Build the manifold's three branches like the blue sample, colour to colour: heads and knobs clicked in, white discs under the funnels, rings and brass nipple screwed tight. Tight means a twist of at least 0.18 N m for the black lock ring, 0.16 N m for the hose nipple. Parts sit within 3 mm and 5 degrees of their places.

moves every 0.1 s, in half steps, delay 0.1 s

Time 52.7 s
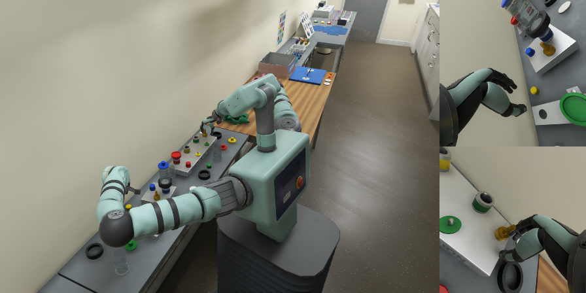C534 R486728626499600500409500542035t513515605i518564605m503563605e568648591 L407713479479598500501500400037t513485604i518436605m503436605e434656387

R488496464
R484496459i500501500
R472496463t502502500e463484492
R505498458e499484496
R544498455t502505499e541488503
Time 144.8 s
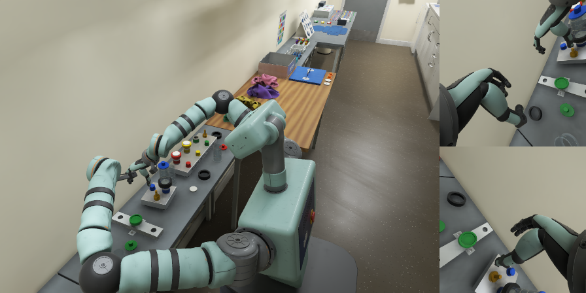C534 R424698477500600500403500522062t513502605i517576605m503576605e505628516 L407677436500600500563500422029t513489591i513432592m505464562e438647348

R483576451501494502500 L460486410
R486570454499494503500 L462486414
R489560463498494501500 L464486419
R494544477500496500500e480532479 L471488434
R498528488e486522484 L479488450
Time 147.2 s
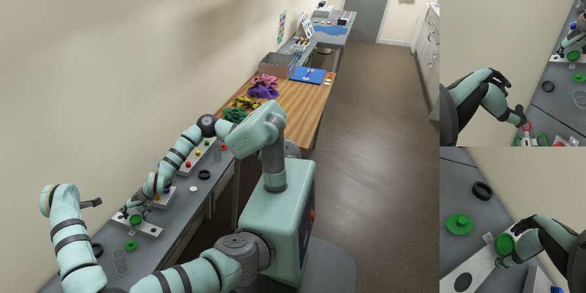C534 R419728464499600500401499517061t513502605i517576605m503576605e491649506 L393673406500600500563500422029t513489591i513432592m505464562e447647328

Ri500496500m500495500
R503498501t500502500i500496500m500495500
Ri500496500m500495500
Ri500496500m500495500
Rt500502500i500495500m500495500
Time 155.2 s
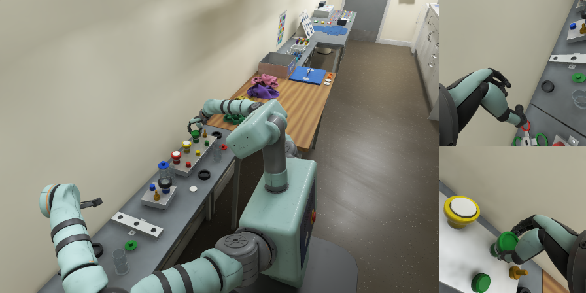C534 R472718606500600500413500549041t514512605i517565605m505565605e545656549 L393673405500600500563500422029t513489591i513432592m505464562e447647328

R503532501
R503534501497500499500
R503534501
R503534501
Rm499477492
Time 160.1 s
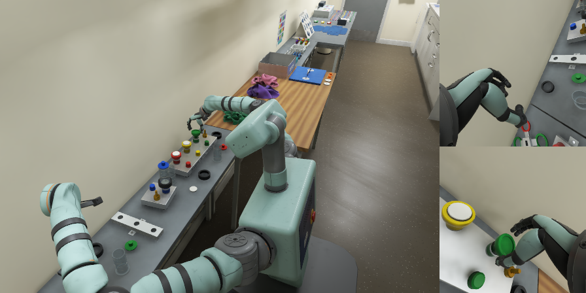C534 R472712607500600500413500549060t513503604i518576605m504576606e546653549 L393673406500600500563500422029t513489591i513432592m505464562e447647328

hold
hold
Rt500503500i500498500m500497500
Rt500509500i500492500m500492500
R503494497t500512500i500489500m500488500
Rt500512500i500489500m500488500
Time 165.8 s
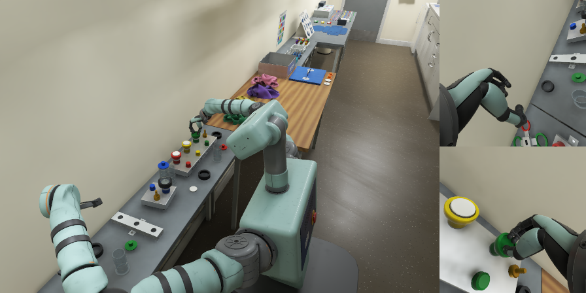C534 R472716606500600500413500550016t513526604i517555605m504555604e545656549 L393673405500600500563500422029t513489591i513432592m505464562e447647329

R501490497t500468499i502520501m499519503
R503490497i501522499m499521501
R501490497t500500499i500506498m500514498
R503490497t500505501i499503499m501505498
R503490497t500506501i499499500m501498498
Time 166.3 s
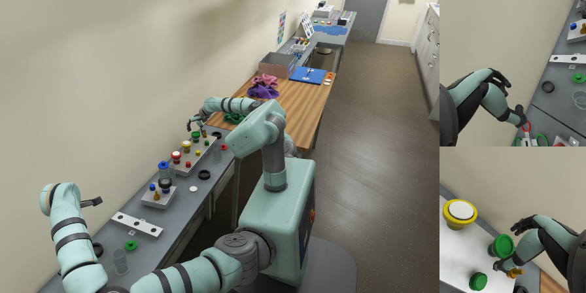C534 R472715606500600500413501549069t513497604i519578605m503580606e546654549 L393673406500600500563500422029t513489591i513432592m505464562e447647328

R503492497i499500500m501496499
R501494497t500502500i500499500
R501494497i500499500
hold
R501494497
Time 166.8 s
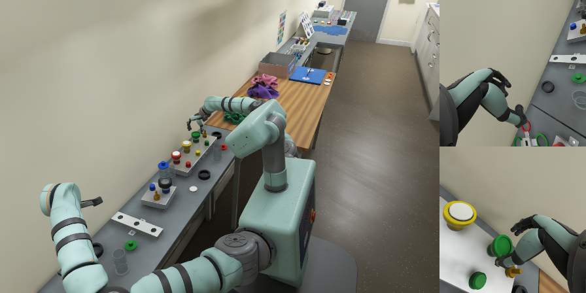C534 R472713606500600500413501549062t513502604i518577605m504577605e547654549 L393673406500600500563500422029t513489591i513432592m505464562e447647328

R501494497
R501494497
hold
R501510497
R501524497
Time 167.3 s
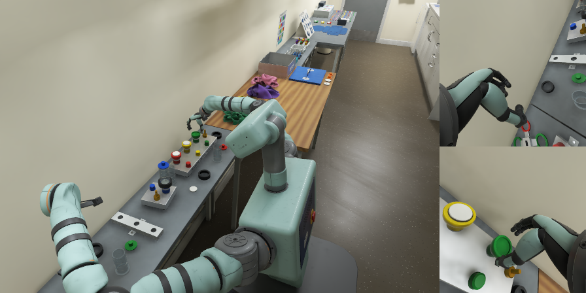C534 R472713606500600500413500549062t513502604i518577605m504577605e547653549 L393673406500600500563500422029t513489591i513432592m505464562e447647328

R501526497
R501522497
R501512497
hold
hold
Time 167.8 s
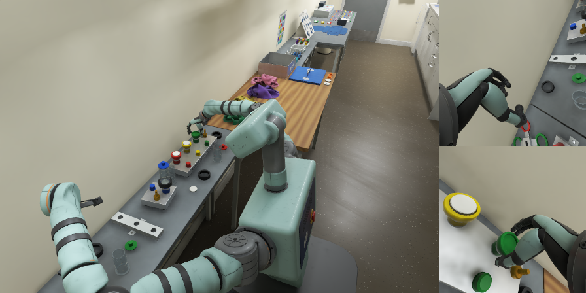C534 R472719606500600499413501549062t513502604i518577605m504577605e546657549 L393673406500600500563500422029t513489591i513432592m505464562e447647328

Rt500503500i500497500m500497500
Rt500505500i500494500m500495500
Rt500505500m500495500
Rt500505500i500495500m500495500
Rt500505500i500495500m500495500
Rt500505500i500495500m500495500
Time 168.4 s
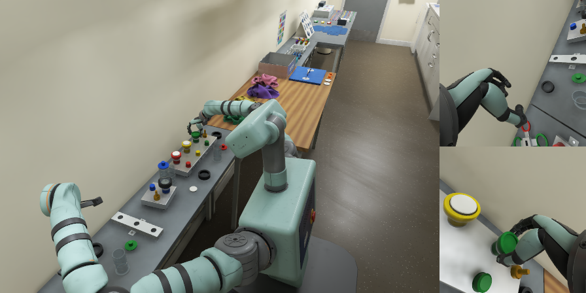C534 R472719606500600500413501549050t513508604i518570605m504571605e546657549 L393673406500600500563500422029t513489591i513432592m505464562e447647328

Rt500504500i500495500m500495500
Rt500501500i500499500m499500500
Rt500507500i500496500m500499500
Rt501513498i500493499m500497499
Rt501516498i500490499m500495499
hold
Rt501515498i499489499m500493499
hold
Rm500494499
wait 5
R501494497
R501492497
Re489494498
hold
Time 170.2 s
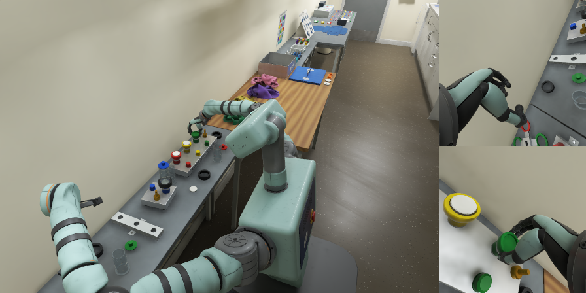C534 R472719606500600499413501549043t513511605i518566606m503567605e546657549 L393673406500600500563500422029t513489591i513432592m505464562e447647328

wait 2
R503496497t500512499i500493499m500496500
Rt500504500i500497500m500499500
Rt500499500i500501500m500501500
Rt500499500i500501500
Rt500498500i500502500m500502500
Rt500498500i500502500m500502500
Rt500495500i500506500m500505500
hold
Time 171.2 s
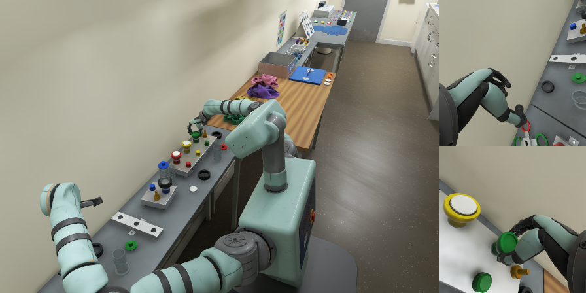C534 R472719606500600500413501549048t513508605i518569606m503570605e545655549 L393673406500600500563500422029t513489591i513432592m505464562e447647328

hold
R501484497t500499500
R501472497
R501470497
R501476497
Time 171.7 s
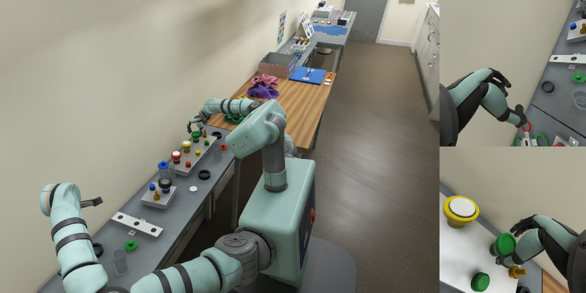C534 R472716606501600500413501549057t513504605i518574606m503574605e546654549 L393673406500600500563500422029t513489591i513432592m505464562e447647328

R504486499
hold
R501496497
hold
hold
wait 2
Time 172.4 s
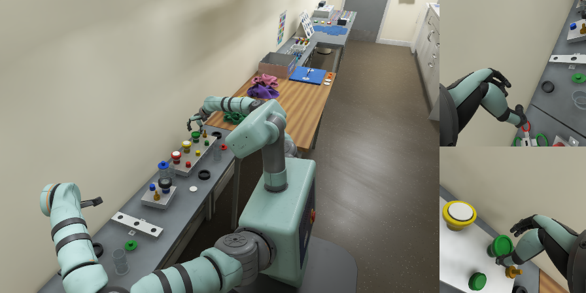C534 R472714606500600500413501549057t513504605i518574606m503574605e546653549 L393673406500600500563500422029t513489591i513432592m505464562e447647328

R501494497
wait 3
Rm500499500
Rt500497500i498504500m500489497
Rt500491500i497510500m501471483
Rt500487499i496513498m502467468
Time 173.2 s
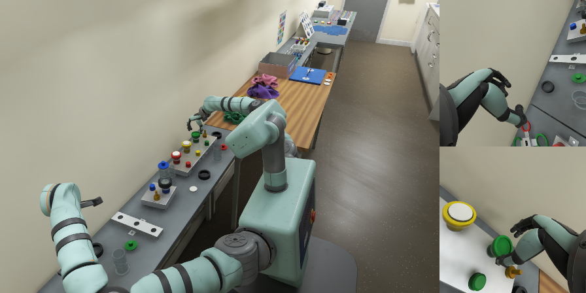C534 R472714606500600500413501549056t513503605i517577606m503567604e546653549 L393673406500600500563500422029t513489591i513432592m505464562e447647328

Rt500488499i496510498m502475465
hold
hold
Rm500499495
Rm500500496
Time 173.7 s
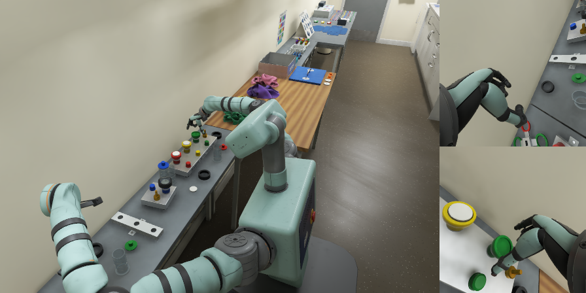C534 R472714606500600500413501549061t513489603i513589604m505536566e546653549 L393673406500600500563500422029t513489591i513432592m505464562e447647328

R505496484500496500500t500507502i500495502
R510494456500490500500t500511499i500490499
R518492428500484500500t500513494i500489496
R520492406500480500500t500510492i500489490
R522492393500478500500t499507493i500490488
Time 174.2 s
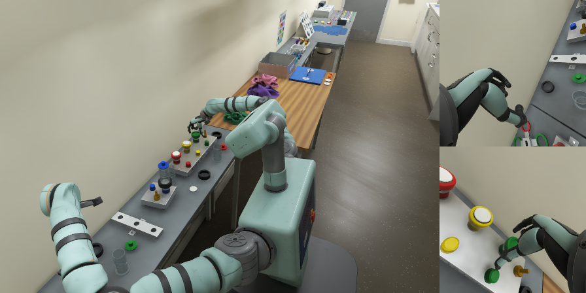C534 R474713595500600500409500541040t511503602i513577602m505536563e553649549 L393673406500600500563500422029t513489591i513432592m505464562e447647328

R523494388500476500500i500497494
R521496389498476501500i500497495
R517498390498476501500m500499500
R511506390497474499500t500495491
R504516389497474499500t500501493
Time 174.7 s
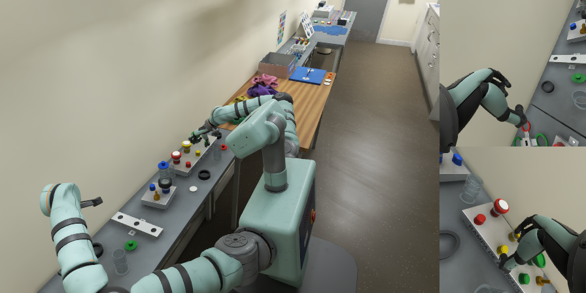C534 R479713566500600501402499520032t512507597i513569591m505536562e569644547 L393673406500600500563500422029t513489591i513432592m505464562e447647328

R496526391498474501500t501502497i500499500e490500501
R489534396500474500500t500502501i500496500m500500499e472498503
R484538400499476498500t500500499i500500501m500500501e456508507
R481542401497476499500t500501498i500501500m500500501
R480542405498476501500
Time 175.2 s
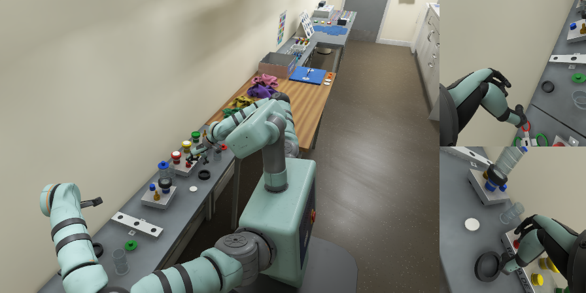C534 R476722538500600501400500497030t513509593i513567592m505536562e566644548 L393673406500600500563500422029t513489591i513432592m505464562e447647329

R484538417498478501500
R489532436500484500500m500500499
R494526458501492502500
R497518478499496503500
hold
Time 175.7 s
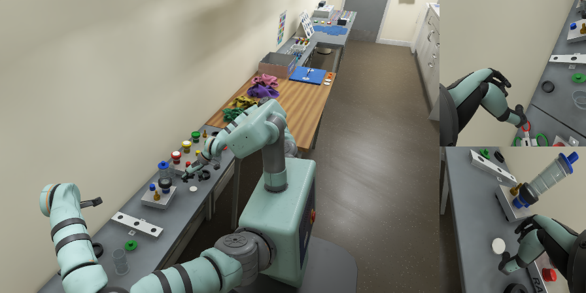C534 R472732520500600500402500482030t513510591i513569591m505537562e555650549 L393673406500600500563500422029t513489591i513432592m505464562e447647328

R502500499500500500500
hold
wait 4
R503498501
hold
hold
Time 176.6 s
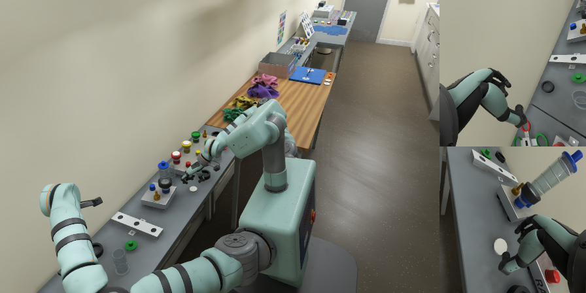C534 R472733520500600500402500482030t513510591i513569591m505537562e554651549 L393673406500600500563500422029t513489591i513432592m505464562e447647328

hold
R502516499
R503534501
R503538501499500498500
R502532499
R500522500
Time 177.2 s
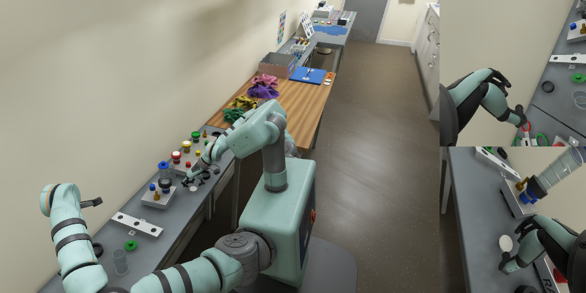C534 R473739521500600500402500482030t513510591i513569591m505537562e552654550 L393673406500600500563500422029t513489591i513432592m505464562e447647328

R502512499t500502499i500497500
Rt500504499i500495500
R501500497
Rt501505500i501495500
R502498499i501495500
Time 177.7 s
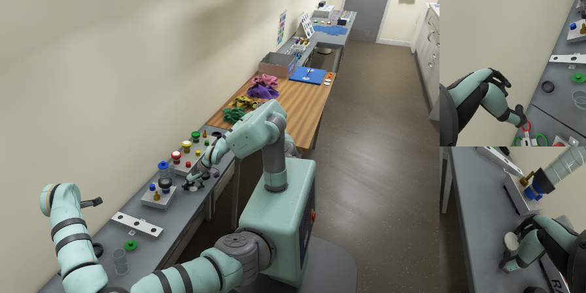C534 R472743521501600500402501482025t513513590i513565591m505537562e551657550 L393673406500600500563500422029t513489591i513432592m505464562e447647328

Rt501503500i501495500
Rt500502500i500495500
Rt500499500i500499500
Rt500502499i500497499m500500498
Rt500503499m500500497
Rt500505499i501495499
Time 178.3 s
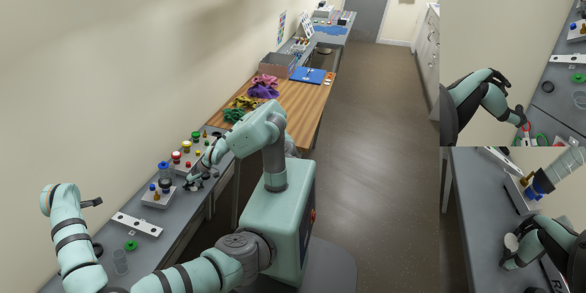C534 R472743521501600500402501482020t514515591i514560591m505537562e551657550 L393673406500600500563500422029t513489591i513432592m505464562e447647328

R503494501m500500497
R505474507501502502500t500504499i501494499
R507452519501504502500m500500497
R514446546500512500500
R521450573500520500500e538458493
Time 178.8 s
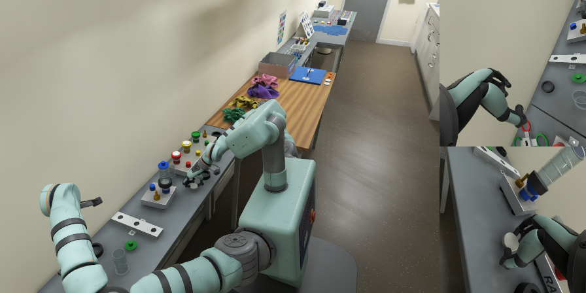C534 R473738523500600500401500483018t514517591i514560592m505537557e554653550 L393673406500600500563500422029t513489591i513432592m505464562e447647328

R524452587500522500500m500500498
R523454590500522500500
R521456592500522500500
R517456593502522499500m500501498
R511460593502522499500
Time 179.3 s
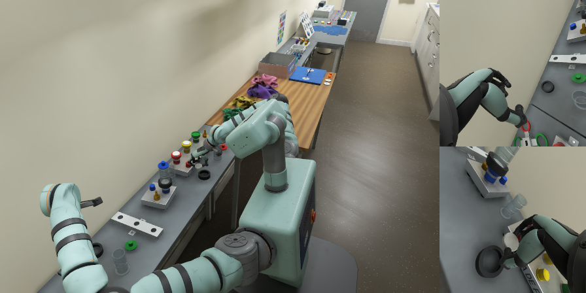C534 R478725546500600500400500503018t514517591i514560592m505537555e566645548 L393673406500600500563500422029t513489591i513432592m505464562e447647328

R505464594500524500500
R499468596500524500500
R493472597502522499500
R488476599502522499500
R483478599502524499500
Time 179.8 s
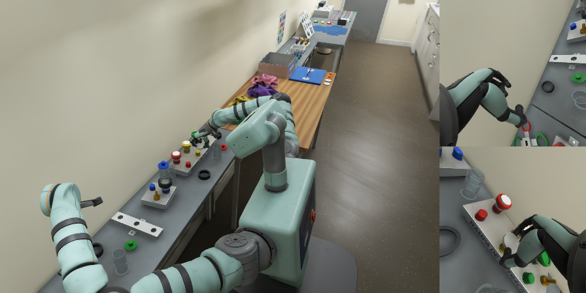C534 R479716573500600500403500525019t514517591i514560592m505538553e566644548 L393673406500600500563500422029t513489591i513432592m505464562e447647328

R483480597503524501500
R482482595503522501500e437516503
R483484586503522501500
R485490573503520501500
R491504548502512499500
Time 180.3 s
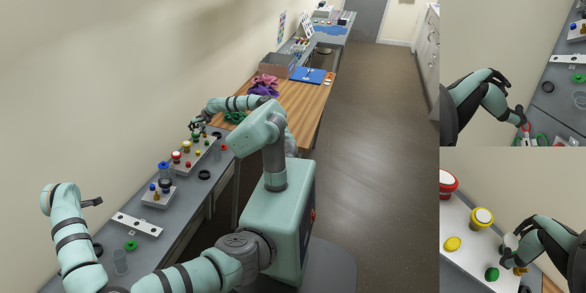C534 R474712599500600500410500544019t514517591i514560592m505538553e553648549 L393673406500600500563500422029t513489591i513432592m505464562e447647328

R496514525
R499510509
hold
hold
hold
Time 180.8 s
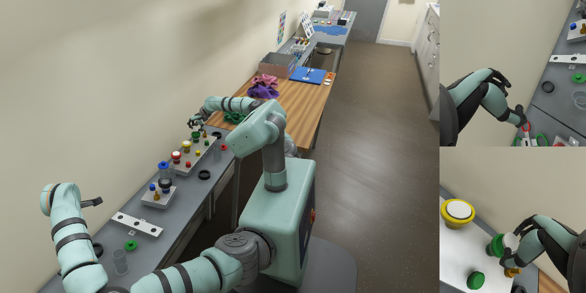C534 R472714607500600500413500549019t514517591i514560592m505538553e546653549 L393673406500600500563500422029t513489591i513432592m505464562e447647328

hold
hold
hold
R502496495
hold
R501496496
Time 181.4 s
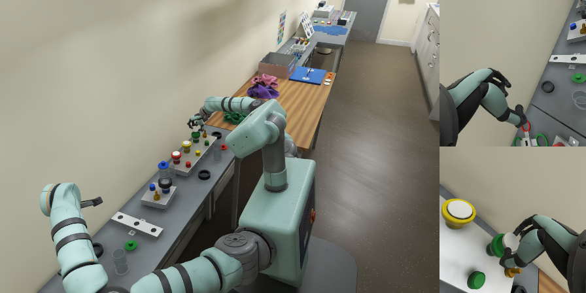C534 R472714607500600500413500549019t514517591i514560592m505538553e546653549 L393673406500600500563500422029t513489591i513432592m505464562e447647328

hold
R501496497
hold
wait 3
R502508499
R501520504
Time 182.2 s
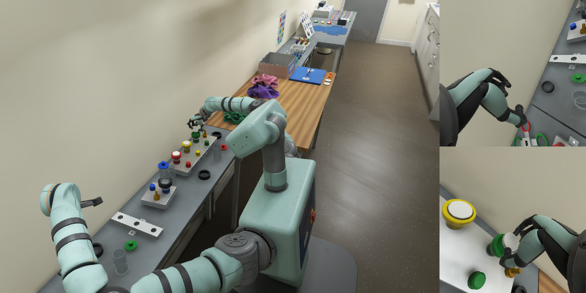C534 R472714607500600500413500549019t514517591i514560592m505538553e546653549 L393673406500600500563500422029t513489591i513432592m505464562e447647328

R501522502
R502516499
R501508497
hold
hold
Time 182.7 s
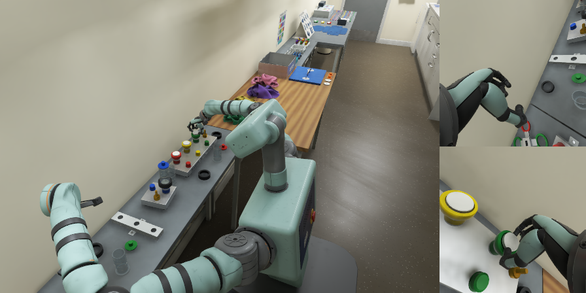C534 R472719607500600500413500549019t514517591i514560592m505538553e545656549 L393673406500600500563500422029t513489591i513432592m505464562e447647328

hold
Rt500502499i501495498
R503496497t500501500i500498500
Rt500499500i500501500
R501496497t500498500i500501500
Rt500498500i500502500
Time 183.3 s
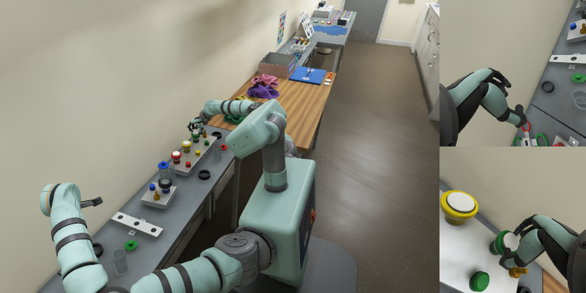C534 R472719607500600500413500549020t514516591i514561592m505538553e545656549 L393673406500600500563500422029t513489591i513432592m505464562e447647328

Rt500497500i500503500
Rt498495500i499507500m500500501
Rt498495500i499508500m500499505
Rm500500505
R501494497i499502500m500500505
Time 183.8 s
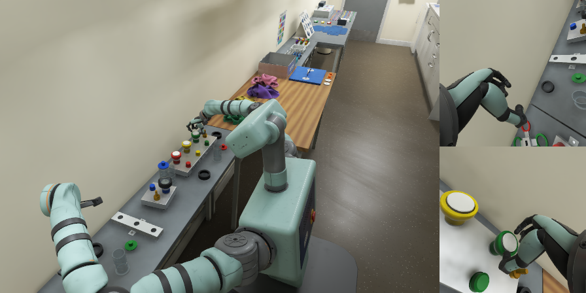C534 R472719607500600500413500549029t512511591i513568592m505537556e545656549 L393673406500600500563500422029t513489591i513432592m505464562e447647328

R501480497t501501500i500499500m500500505
R503468497
R503468497
R503474497m500500501
R501484497
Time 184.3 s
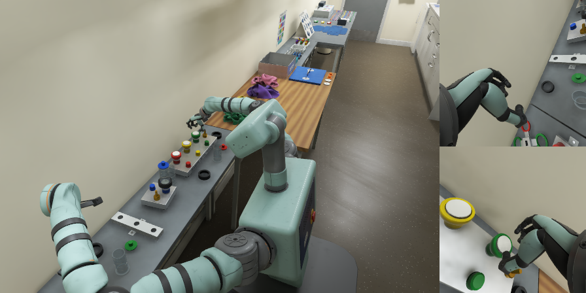C534 R472714607500600500413500549029t513511591i513568592m505537562e546654549 L393673406500600500563500422029t513489591i513432592m505464562e447647328

hold
hold
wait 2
Rt500499503i500502504m500500504
Rt501493509i501509511m499503519
Rt502485512i503516512m498521536
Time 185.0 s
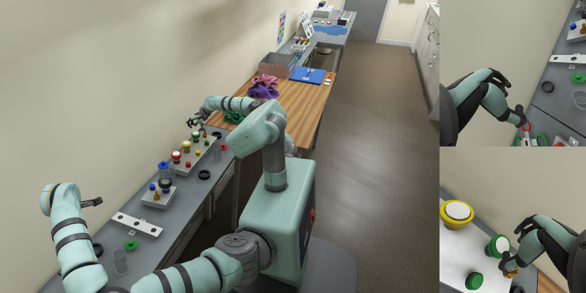C534 R472713607500600500413500549030t513510593i513570594m505537564e546653549 L393673406500600500563500422029t513489591i513432592m505464562e447647328

Rt500481509i504515508m498541537
Rt500485504i504511502m499549524
Rt498492500m500532507
Rm500518500
hold
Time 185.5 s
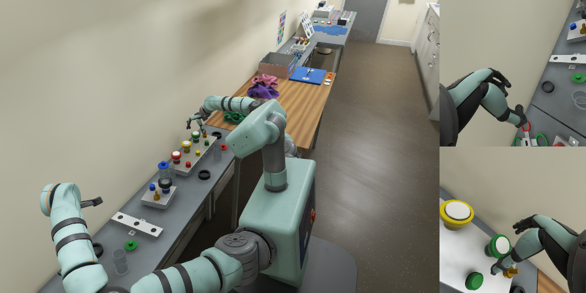C534 R472713607500600500413500549080t513490603i518589604m503585605e546653549 L393673406500600500563500422029t513489591i513432592m505464562e447647328

R502494493t500503501i500497501m500496500
R492490471t500508501i500492501m500488500
R483486445t500511501i500489501m500488500e509466497
R473482421t500512500i500488500m500495500
R467482404t500504500i500496500m500495500
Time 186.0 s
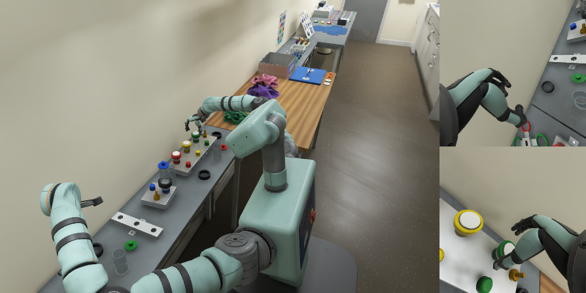C534 R469712599500600501413500549067t513499605i518579606m503577605e548649548 L393673406500600500563500422029t513489591i513432592m505464562e447647328

R465484398t500505500i500496500
R466488395t500504500
R464492396t500502500i500499500
R465496398498502501500t500503500i500499500m500499500e471476489
R465498398t499500500e466476486
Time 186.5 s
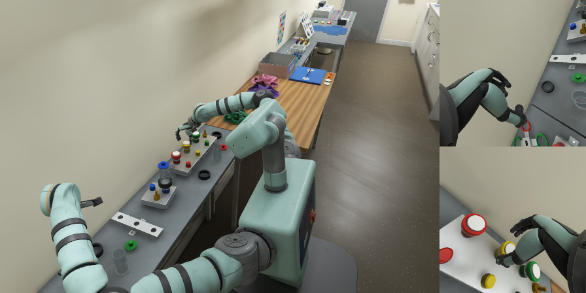C534 R459709572500600501413499549056t513505605i517574605m503574605e549640546 L393673406500600500563500422029t513489591i513432592m505464562e447647328

R464498396t499500500
R465504398t500499500
R466506402
R471510411
R476514424
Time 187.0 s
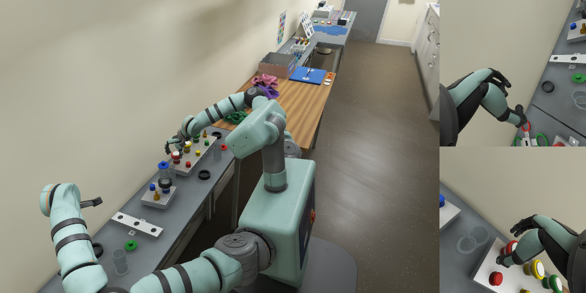C534 R449711544500600501413500550056t512505605i517574605m503573605e538635543 L393673406500600500563500422029t513489591i513432592m505464562e447647328

R484516446e459500485
R491516469
R497508486
R501502496
hold
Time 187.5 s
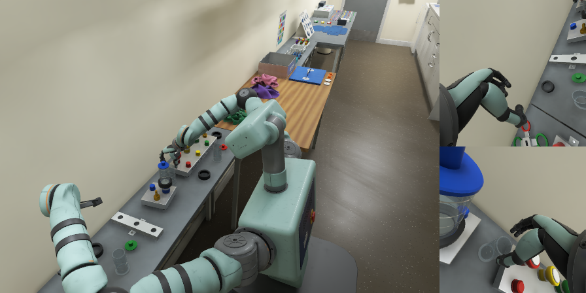C534 R445715534500600500413500550056t513505605i517574605m503573605e530635540 L393673406500600500563500422029t513489591i513432592m505464562e447647328

hold
hold
hold
R503496501
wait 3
R504516501
R503536503
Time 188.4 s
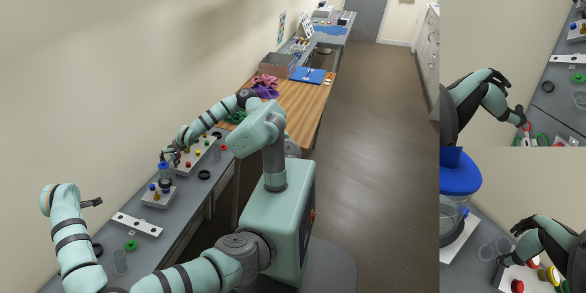C534 R445715534500600500413500550056t513505605i517574605m503573605e530636540 L393673406500600500563500422029t513489591i513432592m505464562e447647328

R503540501
R502534499t500502500i500498500m500497500
R502522499t500505500i500496500m500495500
R502510499i500496500m500495500
R504504499t500504500i500495500m500495500
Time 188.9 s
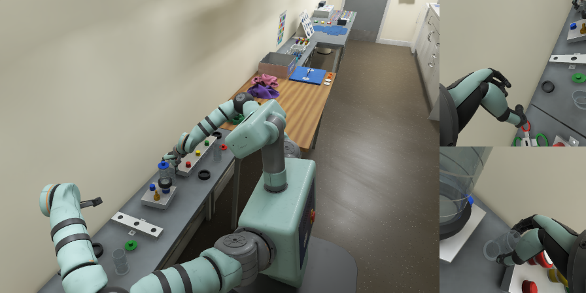C534 R445725534500600500413500550050t513508605i517571605m503570605e528641540 L393673406500600500563500422029t513489591i513432592m505464562e447647328

Rt500504500i500495500m500495500
Rt500504500i500495500m500495500
Rt500504500i500495500m500495500
Rt500504500i500495500m500495500
Rt500499500i500499500m501500500
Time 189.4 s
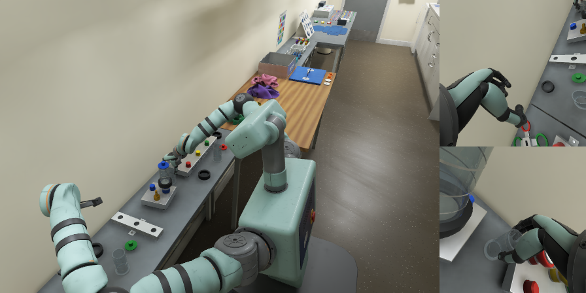C534 R446725534500600500413500550039t513512605i517565605m503563605e528641540 L393673406500600500563500422029t513489591i513432592m505464562e447647328

Rt500505500i500498500m500500499
Rt500509499i500496499m500499499
R502492499t501512498i500494499m500497499
R502472499i500493499
R502446499t501511498i500492498m500495499
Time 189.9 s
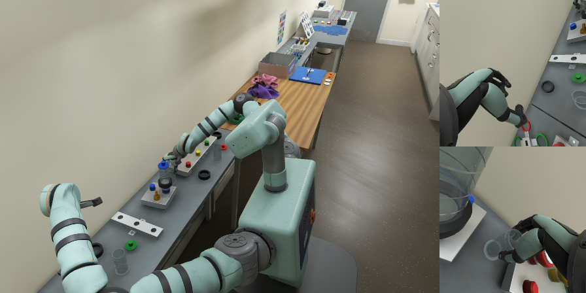C534 R446724534500600500413500550037t513514604i518564605m504563605e528641540 L393673406500600500563500422029t513489591i513432592m505464562e447647328

R504422501i500492499
R504408505e520454491
R508410523
R511418545499500498500
R514434565
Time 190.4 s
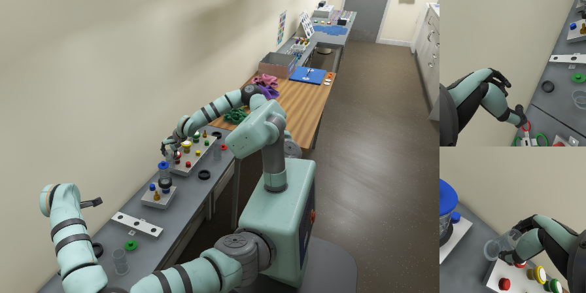C534 R446703538500600500413500550037t513514604i518564605m503563605e534631540 L393673406500600500563500422029t513489591i513432592m505464562e447647328

R517452579
R516468577
R514478565
R511494543
R508508523
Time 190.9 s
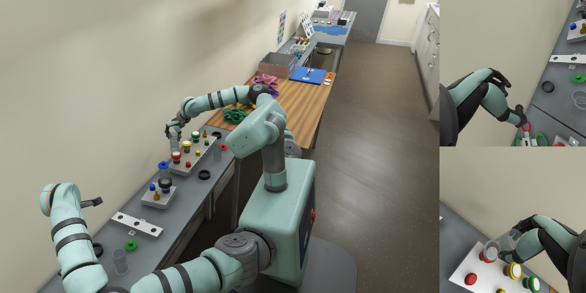C534 R450693557500600499413501550037t513514604i518564605m503563605e543631542 L393673406500600500563500422029t513489591i513432592m505464562e447647328

R505508507
hold
hold
hold
R502496499
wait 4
